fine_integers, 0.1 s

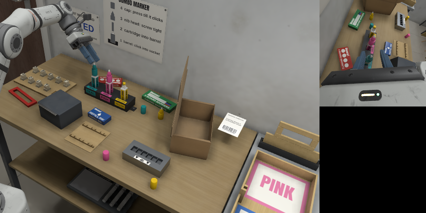R 665 -127 166, -26 -70 -66, -94 3 34, 40. Base. Camera -329 -614 819, 77 15 -63, 26 -96 9
66510,-12669,16606,17367,-15475,3871,4017,0,0,0

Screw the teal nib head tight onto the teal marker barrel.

66483,-12743,17094,20305,-14254,1524,4017,-1,-1,-4
